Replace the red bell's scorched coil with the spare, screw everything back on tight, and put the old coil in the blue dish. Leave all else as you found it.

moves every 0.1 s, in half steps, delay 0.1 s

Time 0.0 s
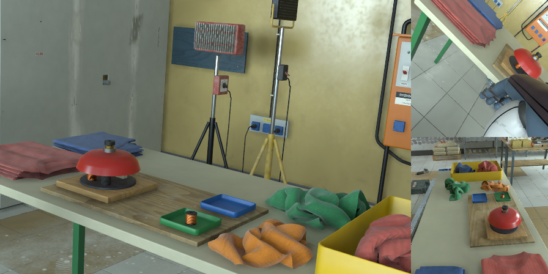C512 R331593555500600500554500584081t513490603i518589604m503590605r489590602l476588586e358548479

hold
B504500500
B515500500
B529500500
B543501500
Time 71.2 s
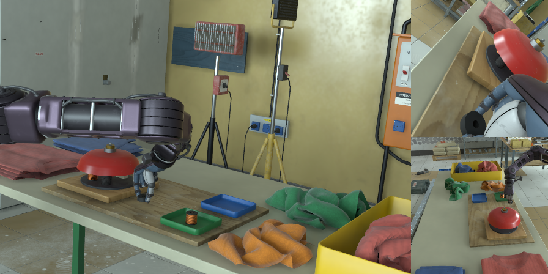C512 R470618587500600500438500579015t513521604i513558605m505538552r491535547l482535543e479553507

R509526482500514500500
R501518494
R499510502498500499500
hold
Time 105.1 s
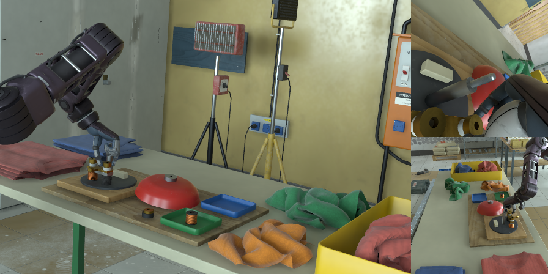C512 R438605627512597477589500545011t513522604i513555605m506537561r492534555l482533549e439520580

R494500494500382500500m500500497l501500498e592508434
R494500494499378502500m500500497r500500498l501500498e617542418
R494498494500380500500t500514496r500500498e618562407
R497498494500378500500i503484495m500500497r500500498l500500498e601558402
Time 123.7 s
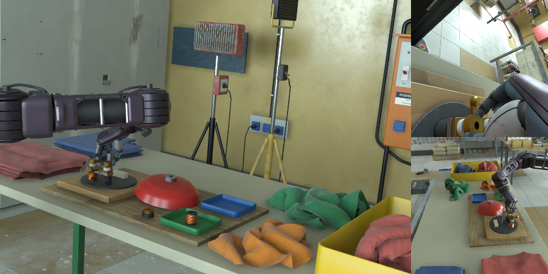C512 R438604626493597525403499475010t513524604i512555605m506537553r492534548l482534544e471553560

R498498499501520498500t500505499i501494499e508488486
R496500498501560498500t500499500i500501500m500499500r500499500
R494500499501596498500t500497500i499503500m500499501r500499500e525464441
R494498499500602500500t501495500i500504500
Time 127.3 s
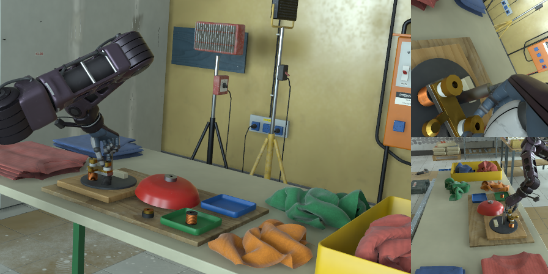C512 R437604627525597493525501597010t515523604i512555605m505537558r492534552l482533547e460526565

R501500494500392500500
R501500494500410500500t498513496m500500498r499500498l500500498
R502500496502430501500
R504498500502446501500t498512497i503484495m500500498r500500498l500500498e500492491
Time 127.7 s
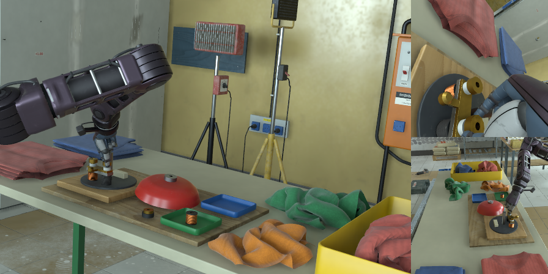C512 R437604626523596513446501584010t514524604i512556605m505537556r492534550l483533545e468527551

R504498502500454500500e525544484
R504500502500452500500m500501498r500501499l500501499
R504500500500440500500
R504500500500424500500
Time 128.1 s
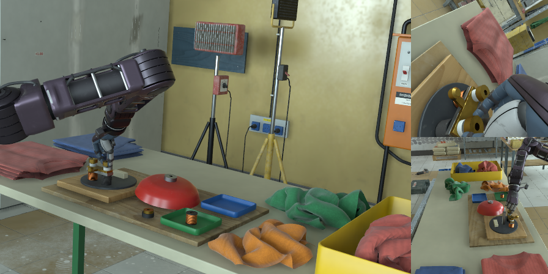C512 R437604626517596520423501564010t514523604i513555605m505537554r492534548l482534544e472534549

R504500500499412502500e505570521
R506500501499398502500t498513496i502485495r500501499l500501499
R504500502500390500500
R501500503499422502500
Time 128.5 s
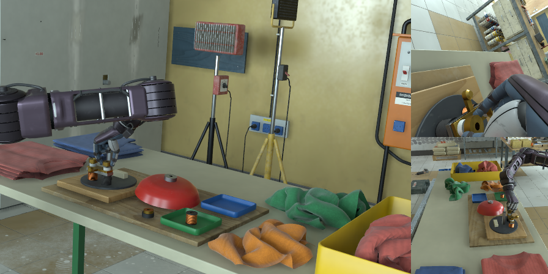C512 R438604626503597526400501509010t514524604i514555606m505538553r492534548l482535543e474549553

R499500502499468502500
hold
hold
R496498503500506500500t499510497i501488496r500501500
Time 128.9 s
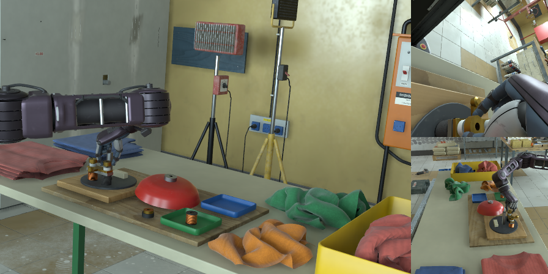C512 R438604626493597525403500475010t514523604i514555605m505538553r492535547l482535543e471553559

R496498503500518500500t500504499i500495499e506490489
R496500503499554497500t500499500i500501500r500499500
R496500503499588497500t500497500i500503500r500499500e524468443
R495500502500600500500t499496500i500504500
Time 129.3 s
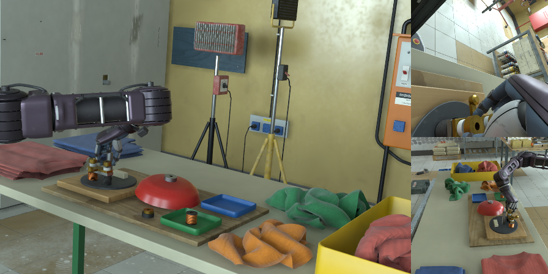C512 R438604626499597526400501491012t514522604i514556606m505538553r492536547l482535543e472551556

R495498502502598501500t500496500e505432462
R493498501502584501500t500498500
R493496501502566501500t500499500i500501500m500499504r500499502l500499503
R495498502502554501500t499499500i499501500m500499506r500499505
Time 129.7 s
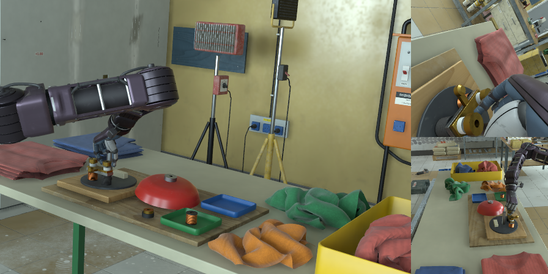C512 R438604627516596521417502555018t514519604i514560606m505538553r492535547l482535543e474538549

R496498500500550500500m500499506l501498505e475450514
R494500499499558502500m500500505l500499502e501506503
R496500503500574500500m500500504r500500502l500500501e520554501
R501498507503590499500r500500502l500500501
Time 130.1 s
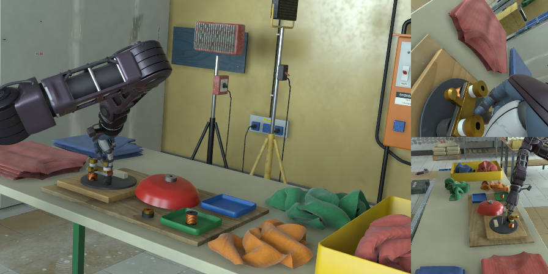C512 R437604626522597513443502582018t513518604i513561606m505536559r492534552l482533547e470529551

R500496509503600499500
R496496507503608499500r500500503l501499503e462498570
R495498504503610499500r500500502l500500501e439472583
R497500505501610498500l500500502e413444589
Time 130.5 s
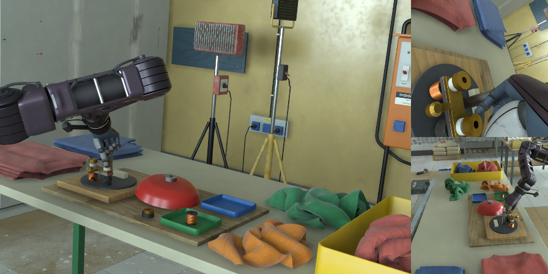C512 R438604627526597497508501600018t513518604i513561606m505536562r492534554l482533548e468535559

R500500504498610499500e393430585
R501498503498612499500e384438576
R502496501501612498500e392460565
R502496501501604498500e411484552
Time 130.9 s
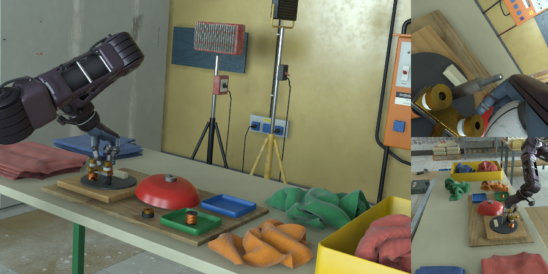C512 R438604627516597480576501564018t513518604i513561606m505536562r492534555l482533550e448524576

R499498502501566498500
R499498502500526500500
hold
hold
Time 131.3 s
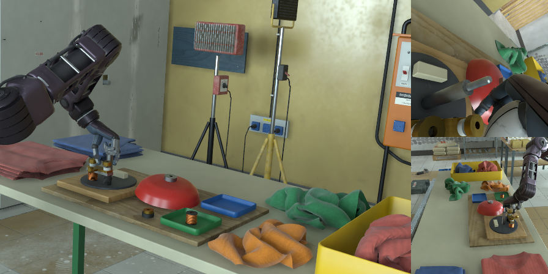C512 R438604627506597475598500520018t513518604i513561606m505536562r492534555l482533550e437522583

R498500499500498500500t500505500i500494500
R498500499500496500500
R498500499500492500500i500494500
R498498499500490500500t500504500i500494500
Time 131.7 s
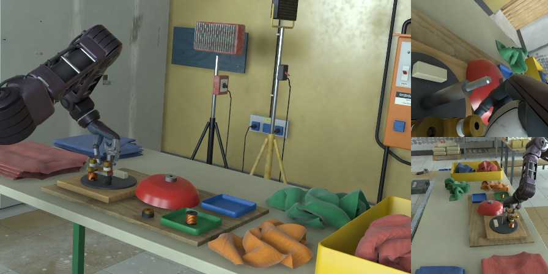C512 R438604627506597475598500521014t513521604i513557606m505536562r492534555l482533550e437522583

R496498498500484500500t500504499i500494498
R496498498500474500500t500510497i501489496m500500498r500500498l500500498e503486490
R496498498500438500500t501514496i503484494m500500497
R496500495500402500500r500500497l501500498e561490454
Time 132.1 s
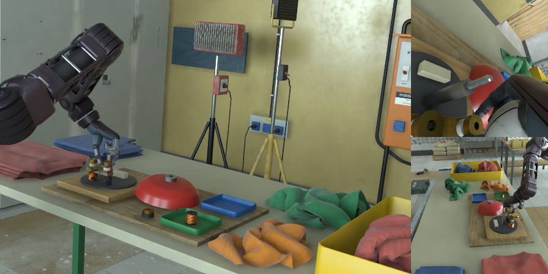C512 R438604627508597475594500533011t513522604i512555605m505536562r492534555l482533550e438521582

R494498494500382500500t500514496m500500497l501501498e597512434
R494500494500378500500m500500497r500500498e620544417
R494498494500376500500r500500498l500500498e617558406
R497498494500378500500e598554403
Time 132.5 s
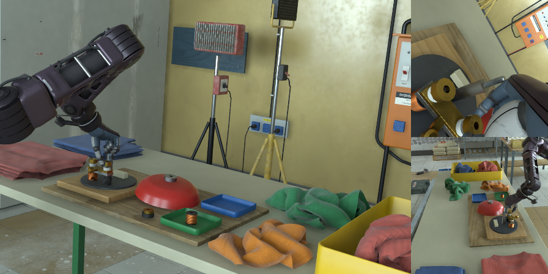C512 R438604627523596488545501589010t513523604i514554605m505537558r492534552l483534547e455523570

R499498493500386500500m500500497r500500498l500500498
R499500493499390502500e527490442
R498500495499412502500r499500498l500500498
R500498496501440503500
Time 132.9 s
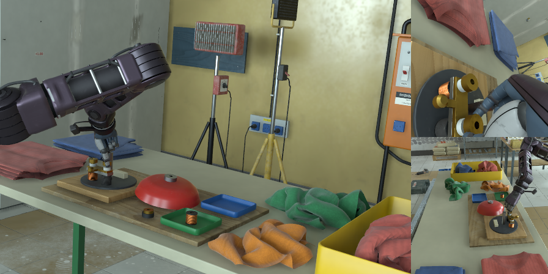C512 R438604627525596508464501593010t513524604i514555605m505537555r492534550l482534545e468528553

R501498498502456501500t501512497m500501499r500501498l500501498e482470504
R502498501500464500500
R500498500500464500500
R501498498500462500500
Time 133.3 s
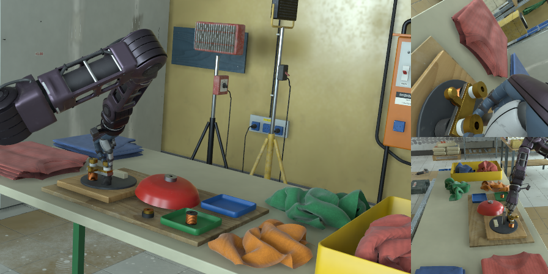C512 R438604627520596517433500574010t513523604i514555605m505537554r492534548l482534543e467524552

R501500498498450499500t500514496m500500499r499501499
R501500498499430497500
R504498497500412500500e511578513
R504500497500396500500
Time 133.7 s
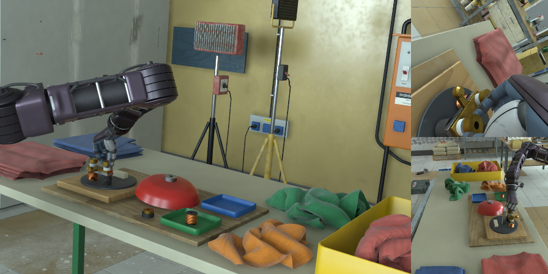C512 R438604627512597522411501545010t514523604i514555605m505538553r491535547l482535543e474541549

R503500499500388500500
R500498500500418500500e473524558
R498498499500462500500t501512497r500501500
hold
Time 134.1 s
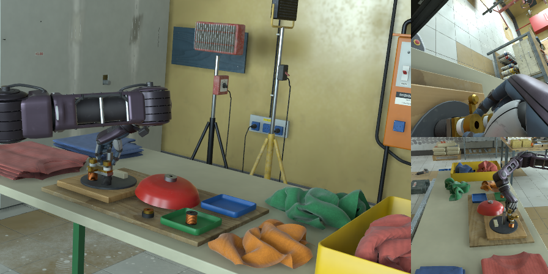C512 R438604627494597525402500478010t513524604i514556605m505537553r491535547l482535543e471551559

hold
R498498499501506498500t500511497i501486496
R498498499501518498500t500505499i500494499
R496500498501554498500t500499500i500501500
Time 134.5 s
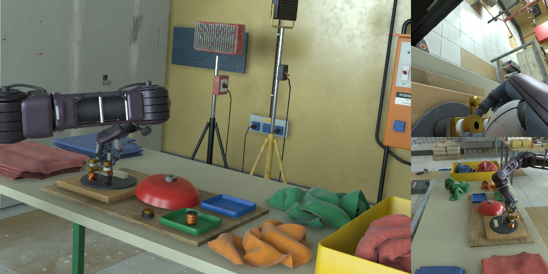C512 R438604627494597525403500476010t514523604i513555605m505537553r491536547l482535543e471551560

R496500500500588500500t501497500i501503500e524468443
R496498500500600500500t501496500i501504500
R495498502500598500500
R492498502502580501500e487418486
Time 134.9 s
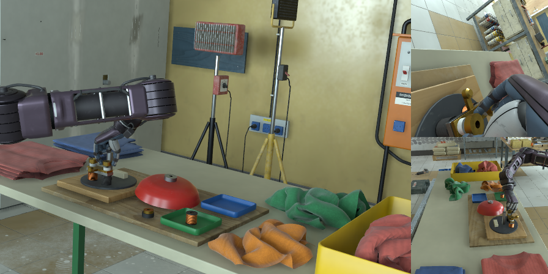C512 R438604626508597524404501528015t514521604i514560606m505537552r491536547l482535543e474545550

R493498501502558501500m500500501r500499501l500500501
R495498502502546501500t499499500i499500500m500499505r500498503l500500502
R497498501500542500500i499501500m500499507r500497503l500499503e462430520
R496498500500540500500t499499500m500499506r500499505l501498505e475458514
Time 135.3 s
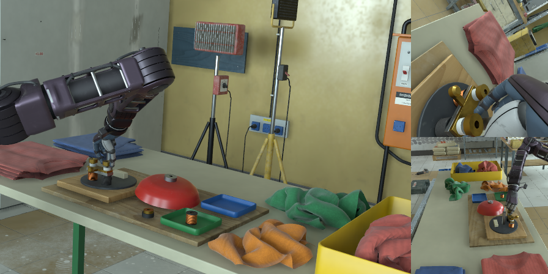C512 R438604627519596518429500571017t514519604i514560606m505537555r492534549l482535544e468525552

R494500499497550501500m500500505l500499503e506514501
R495500502500574500500l500500503e528560499
R502498505503596499500r500500502l500500501
R500496509504606500500m500500501l501499502
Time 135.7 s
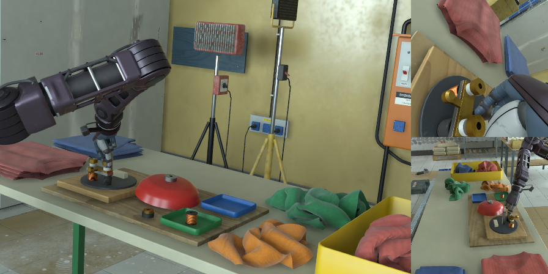C512 R438604626525597508466502594018t513518604i513561606m505536561r492534553l482533548e470532553

R495496509503608499500r500500502l500500501e459500571
R496498507501610498500l500500501e437476584
R498500504501610498500e410448588
R501500503500610500500e389436583
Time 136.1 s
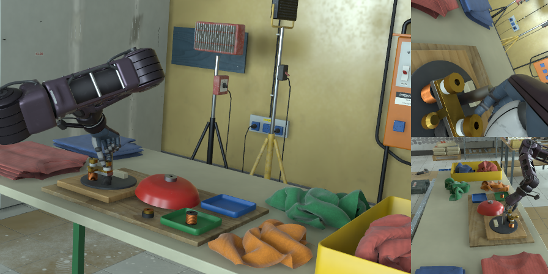C512 R438604627525597492532500595018t513518604i513561606m505536562r492534555l482533550e463531565

R502498501498612499500e385448574
R504496502499612497500e395472564
R501496503501598498500e414488549
R499496502501558498500
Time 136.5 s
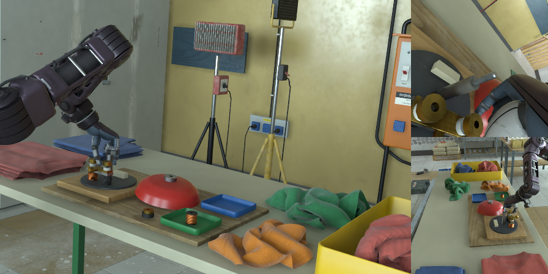C512 R438604627512596476590500544018t513518604i513561606m505536562r492534555l482533550e442522580

hold
hold
R498500499
Rt500505500i500494500
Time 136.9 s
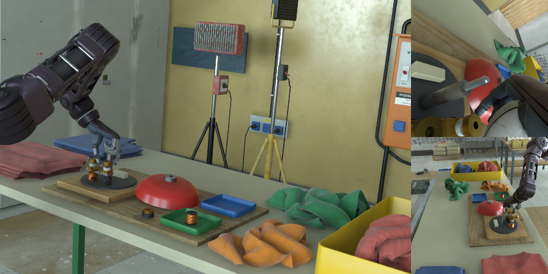C512 R438604627506597474598499520018t513518604i513561606m505536562r492534555l482533550e436521583

R497500501499498502500
R497500501501494503500i500494499
R498498499502490501500t500504500i500493499
R496498498500474500500t500502500i500495499
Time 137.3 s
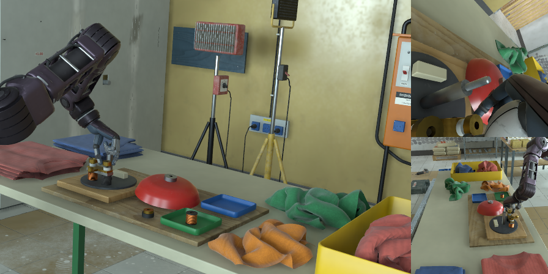C512 R438604627505597474598500522012t513522604i513557606m505536562r492534555l482533550e436522583

R496498498500434500500t500508498i501490498m500500499r500500499l501500499
R495500497500396500500t500514496i502485495m500500497r500500497l501500498e565488451
R494498494500380500500t501515495i503485495e592504434
R494500494500376500500t500516496i503484495m500500497l501500498e614536419
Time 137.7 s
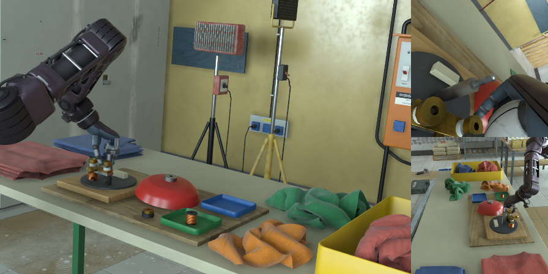C512 R438604627516597479579500561010t513523604i512555606m506536561r492534554l482533549e443519577

R495500493500376500500m500500497r500500498l500500498e625564404
R497498494502378501500t500515496r500500498e607564399
R499498493500382500500m500500497r500500498l500500498e573542410
R499500493500392500500
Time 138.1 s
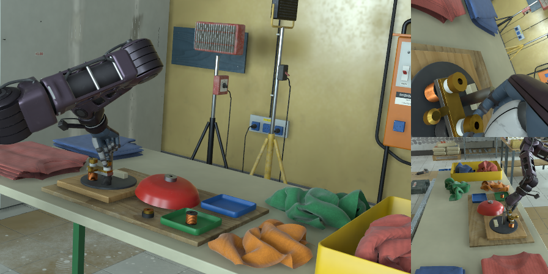C512 R438604627526597499503500600010t513524605i513555606m506536557r492534551l482533546e465528559

R500500496499412502500i502483494m500500497r500500498l500501498
R499500497499436502500
R500498500500450500500e501494494
R502498501502454501500m500501499r500501498l500501499
